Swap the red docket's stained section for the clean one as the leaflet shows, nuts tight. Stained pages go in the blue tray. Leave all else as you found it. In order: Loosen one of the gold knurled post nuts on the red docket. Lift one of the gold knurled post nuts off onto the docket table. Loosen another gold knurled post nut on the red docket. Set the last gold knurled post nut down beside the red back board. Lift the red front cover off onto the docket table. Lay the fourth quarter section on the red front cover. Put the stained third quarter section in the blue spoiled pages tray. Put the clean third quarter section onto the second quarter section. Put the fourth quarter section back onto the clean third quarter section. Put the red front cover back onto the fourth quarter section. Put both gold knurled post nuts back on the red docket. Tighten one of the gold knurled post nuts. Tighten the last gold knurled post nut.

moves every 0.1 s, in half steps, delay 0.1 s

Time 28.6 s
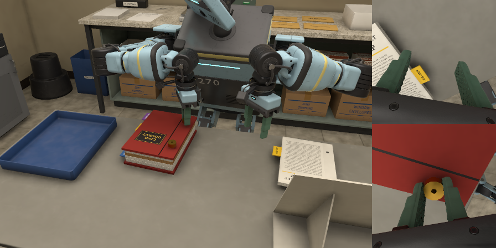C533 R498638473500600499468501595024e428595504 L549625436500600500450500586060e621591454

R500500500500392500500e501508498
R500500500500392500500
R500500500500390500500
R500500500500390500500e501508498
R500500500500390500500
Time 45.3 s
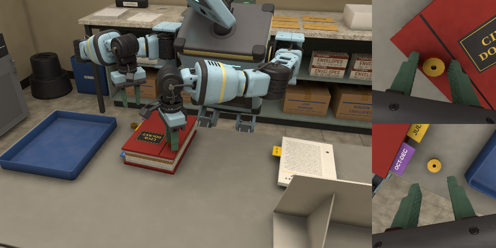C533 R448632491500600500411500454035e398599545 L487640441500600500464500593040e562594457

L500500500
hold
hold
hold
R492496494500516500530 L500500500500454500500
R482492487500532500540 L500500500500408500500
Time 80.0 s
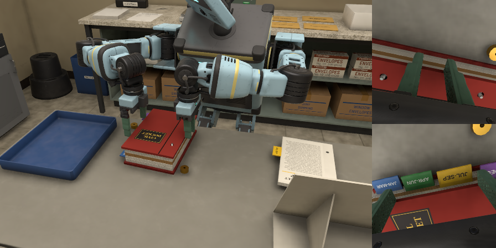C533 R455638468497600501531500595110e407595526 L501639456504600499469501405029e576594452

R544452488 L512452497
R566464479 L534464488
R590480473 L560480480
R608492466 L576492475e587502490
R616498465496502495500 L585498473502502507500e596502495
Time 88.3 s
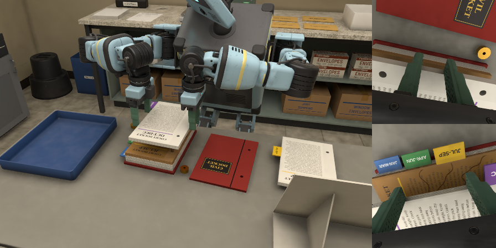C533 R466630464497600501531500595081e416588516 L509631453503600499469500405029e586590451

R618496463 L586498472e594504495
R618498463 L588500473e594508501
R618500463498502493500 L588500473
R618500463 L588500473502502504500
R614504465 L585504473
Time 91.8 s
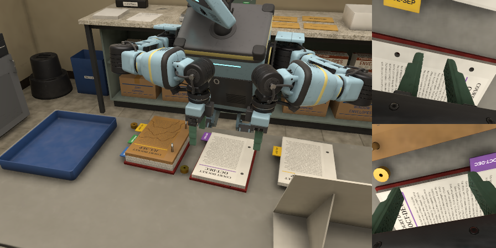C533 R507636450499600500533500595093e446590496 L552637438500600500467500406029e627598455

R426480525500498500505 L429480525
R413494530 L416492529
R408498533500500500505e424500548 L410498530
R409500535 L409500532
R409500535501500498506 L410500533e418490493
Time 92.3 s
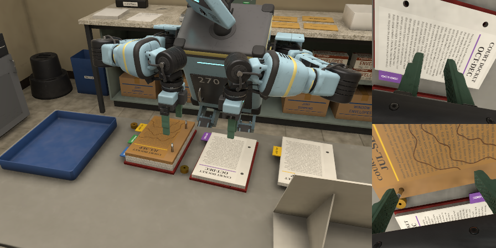C533 R485631458500600499532501595103e428588506 L531633446501600500468500405029e609593451

R408500533503498500500 L409498532500498500500e414486498
R409500532 L410500530e415490504
R417506531 L418506529
R427508528 L429508525
R448510519 L450510517
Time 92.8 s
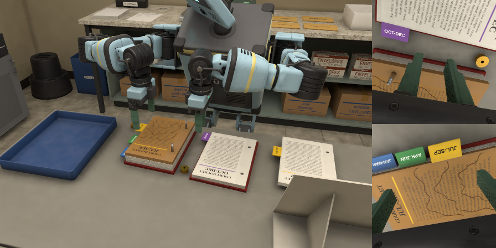C533 R461632468500600500531500595109e411590522 L507633454501600500469500405029e585591451

R470510510 L470510510
R489506504
hold
L500500500
hold
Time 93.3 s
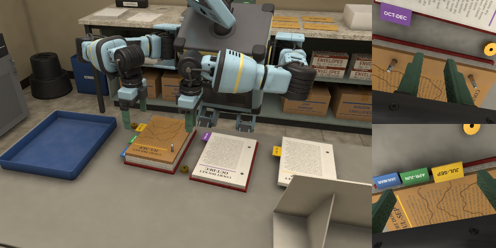C533 R455634470500600501531500595109e407592528 L502635456501600500469500405029e578591452

L500502500
R500508500 L500508500500498500500
R500516500500498500500 L500518500
R500530500 L500530500
R500538500 L501538498
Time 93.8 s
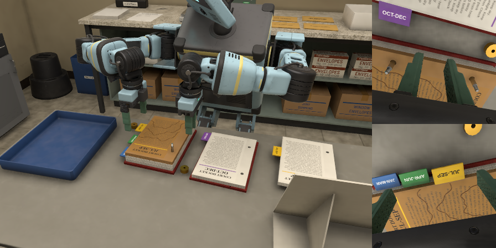C533 R455637470500600500530500595109e406594528 L502639457501600500470500405029e578594452

R500540500 L500540500
R501538498 L499538502e504516498
R506530499e500508500 L496528502e496508499
R508520499e504500495 L492518501
R512510497 L488510503
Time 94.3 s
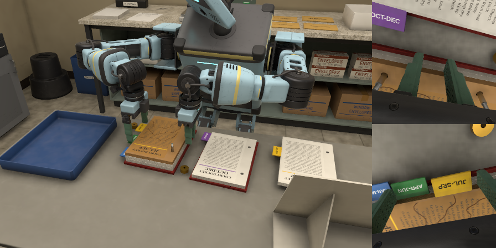C533 R456646469500600501530500595109e406597528 L501647457501600500470500405029e578597451

R516504495 L484504505
R514502495 L486504505
R516502495498500499500 L486502505
L485502506
hold
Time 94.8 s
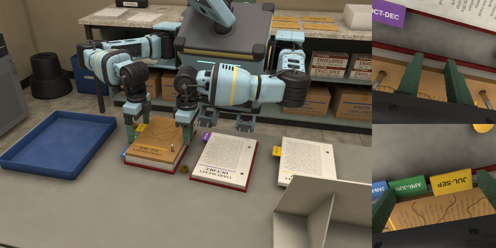C533 R457646469498600501531500595109e407597526 L500647457503600499469500405029e576597452

hold
R516492495 L485492506
R516480495 L485480506
R516458495 L485458506
R517440498 L484440508
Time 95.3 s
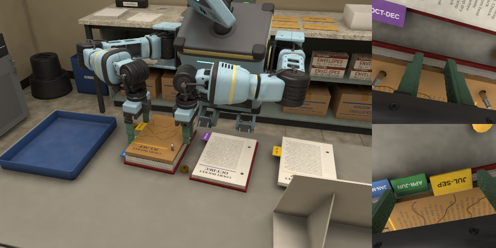C533 R457644469497600502530499595109e408596526 L500645457503600499470500405029e575596452

R513434502 L482434511
R507440510 L476438519
R494456528 L461454538502500507500
R478472549498502493500e472488551 L446472559502502507500
R466486565 L435486574e443488522
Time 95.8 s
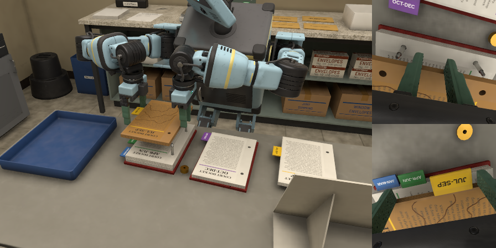C533 R452630476497600501531500595109e404590532 L495631463503600499469500405029e569589455

R465496571498502493500 L431494578501502506500e440486527
R475500556 L442498564
R491498536499502494500 L456498545501502508500
R504498515 L471498526
hold
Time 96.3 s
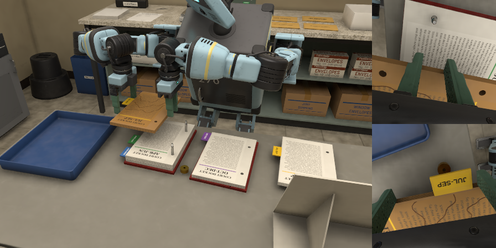C533 R443630489497600501533500594109e398592547 L486631475504600499467500406029e559587460

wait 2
B500499500
B501496500
B502491500
B503486500
B504482500
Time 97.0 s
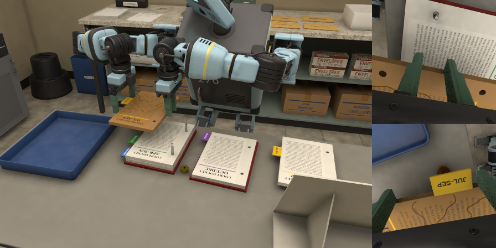C533 R441630490497600501533500594109e394592548 L484631476503600499467500406029e555587460

B505478500
B506474500
B507471500
B508468500
B508466500
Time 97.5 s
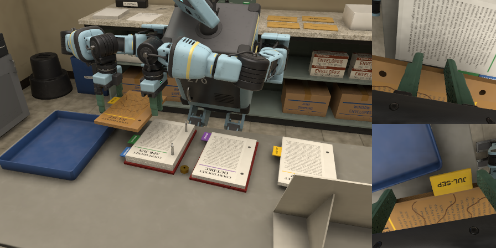C533 R427630491497600501533500594109e379592549 L469631477503600499467500406029e540587462

B508464500
B509464500
B509464500
B509463500
B508464500
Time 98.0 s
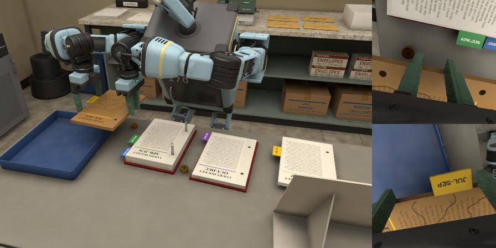C533 R408630492497600501533500594109e363592550 L451632479503600499467500406029e524587463

B508466500
B508468500
B507470500
B506474500
B505477500
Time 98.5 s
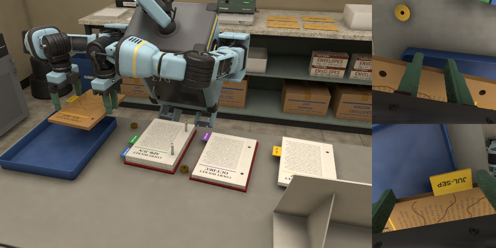C533 R389630494497600502533500594109e344592552 L432632480503600499467500406029e505587464

B505481500
B504485500
B502490500
B501494500
hold
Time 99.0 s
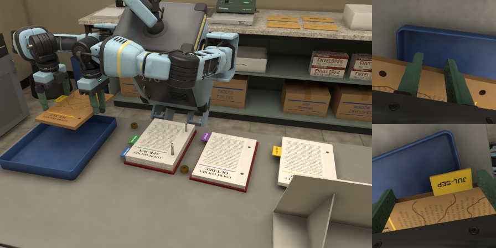C533 R379631495497600502533499594109e333593553 L421632481503600499467500406029e495587465

hold
hold
hold
hold
R512500484496498495500 L481500498502498507500
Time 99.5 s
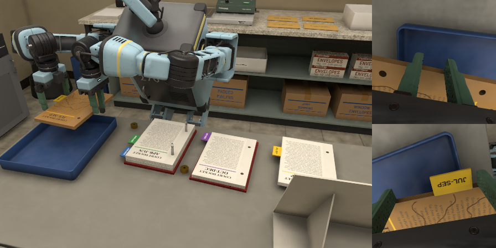C533 R379630495497600501533500594109e334592553 L422632481503600499467500406029e495587465

R507504468496496495500 L476502485502496507500
R501508446498494493500 L471508466502494507500
R494512431498492493500 L466514452502492507500
R492520424496492495500 L462518447500490507500
R492524427496492495500 L464522448500492507500
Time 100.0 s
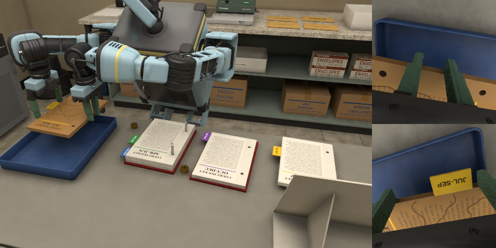C533 R374634481497600501528500596109e336594545 L417635470504600499472500404029e492590466

R499534444498494496500e514508468 L469534464502494507500
R506544462498496496500 L476544479501494506500
R510552480496496495500 L480552493500496507500
R513558492 L483558502e502528497
R517552498 L485554506
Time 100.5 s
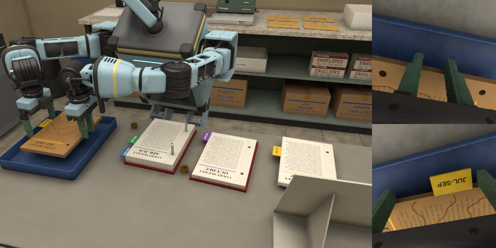C533 R371645473497600501525500597109e338598541 L415647463503600499475500403029e490596467

R517542498 L485540506
R517528498 L485526506
R517514498 L488512506
R507504500 L496504505
R498502503 L506502502
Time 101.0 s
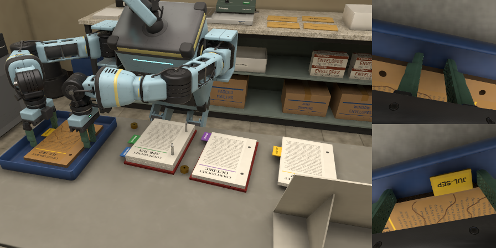C533 R371654473497600501525500597109e337602541 L415655463502600499474500403029e490601466

R493502502 L507502500
hold
hold
hold
hold
R500486500 L500484500
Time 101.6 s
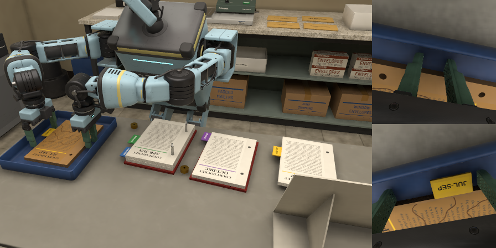C533 R370654473499600500525500597109e337602542 L416655463500600500475500403029e493601465

R500466500 L500466500
R500440500500502500500 L500440500
R503422500 L503422500500502500500e498456503
R511422498500502500500e508464489 L514420498e508452499
R528432496e514460485 L531432496500502500500e524462491
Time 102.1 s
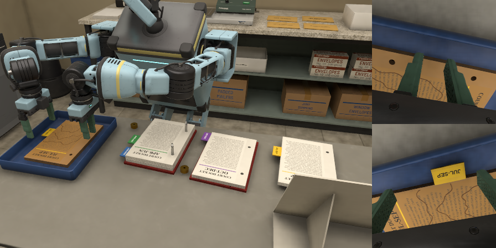C533 R370642473500600500526500597109e337599542 L416643463500600500475500403029e493595465

R553452492500502500500 L554454491500502500500e552474481
R574478491 L575480486501502498500
R588492489500502500500 L589494484
R597498487500502500500 L596498485500502500500
R598500489 L599500484500502500500
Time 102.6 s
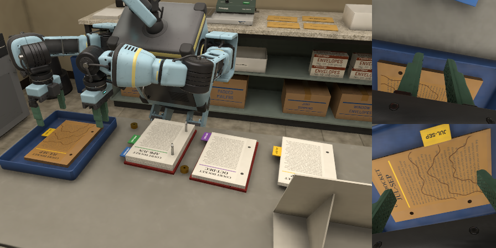C533 R386631471500600500527500596109e343592533 L432633460501600500473500404029e508590459

R597500487500502500500 L599500484501502498500e598502486
R597500487 L598500483501502498500e597502490
R597500487500502500500e554488448 L598500483500502500500e595504496
R598500489e561486448 L599500484e597508507
R598498489500502500500e564486451 L598498483501502498500e594506508
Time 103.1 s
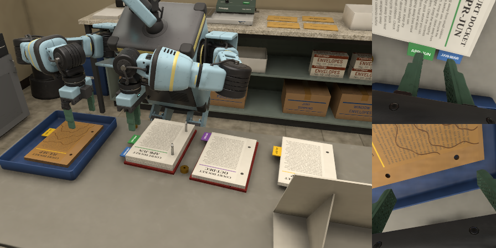C533 R416631467499600500529500596109e360588514 L462633455500600499471499404029e541592456

R596502489e568492453 L598500483501504498500e591510515
R595500486498502499500e570492457 L598500483e591508518
R597500487498502499500e576494459 L599500484e591508528
R598500489500502500500e580494463 L599500484500502500500e588510533
R594498488e582494467 L594500485e580510533
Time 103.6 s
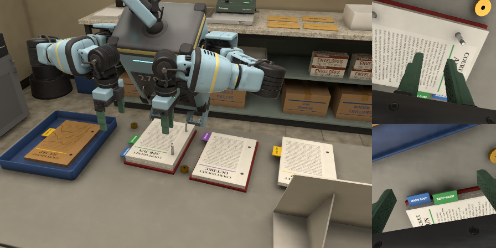C533 R440632464499600500531500595109e375587504 L486633450500600500469500405029e561594460

R584498488498502499500e574496475 L585500486501502498500e568508539
R563500492e555500484 L566500489
R541500496500502500500e540498490 L540500493500502500500
R520500497 L518500496
hold
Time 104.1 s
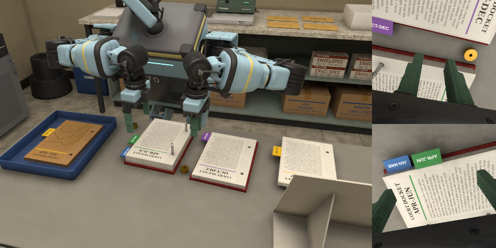C533 R460631461499600500533500594109e394585498 L507632447500600500467500406029e579596469

hold
hold
hold
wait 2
B500503500
B499506500
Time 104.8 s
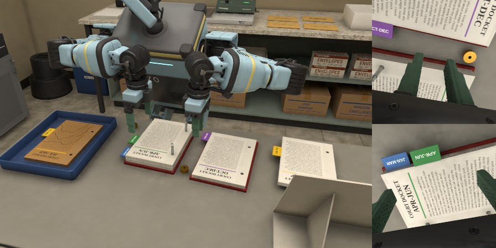C533 R461631461499600500533500594109e394586498 L507633447500600500467500406029e579596469

L503500500 B499509500
B498512500
B498515500
B498518500
B498521500
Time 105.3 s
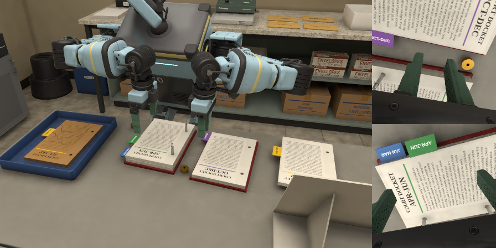C533 R466631460499600500533500594109e399586497 L512633446500600500467500406029e584596468

B497523500
B497526500
B496528500
B496530500
B496532501
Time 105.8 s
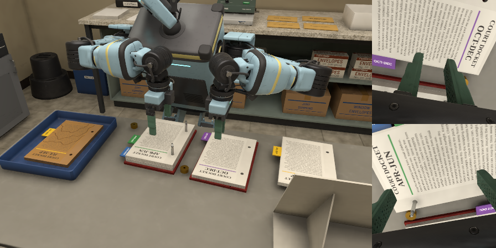C533 R479631458499600500533500594109e412586494 L525633443500600500467500406029e597596465

B496534501
B496535500
B496536500
B495537500
B495538500
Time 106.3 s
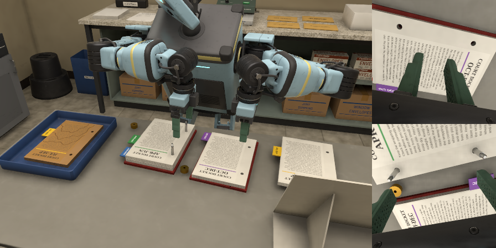C533 R500631453499600500533500594109e435586490 L546633439500600500467500405029e620596461

B495539500
B495539500
B495539500
B496539500
B496538500
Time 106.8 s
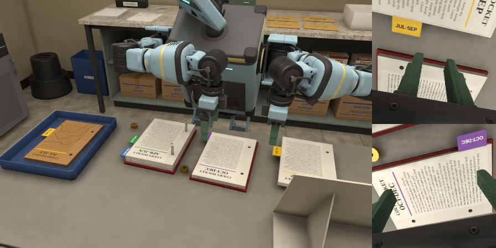C533 R521631449499600500533500594109e456586486 L567633435500600500467500406029e641596457

B495537500
B495537501
B496536501
B496534500
B496532500
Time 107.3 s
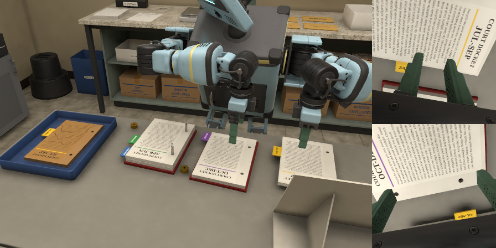C533 R540631446499600500533500595109e473586482 L586632432500600500467500405029e658596454

B496530500
B497528500
B497526500
B497524500
B497522500
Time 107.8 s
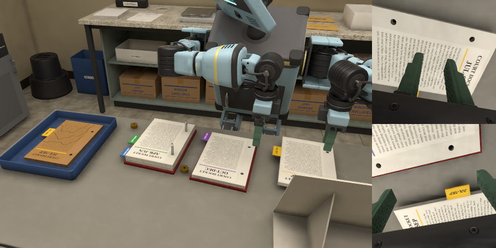C533 R556631443499600500533500595109e489586479 L602633428500600500467500405029e674596451

B498519500
B498516500
B498513500
B499510500
B499506500
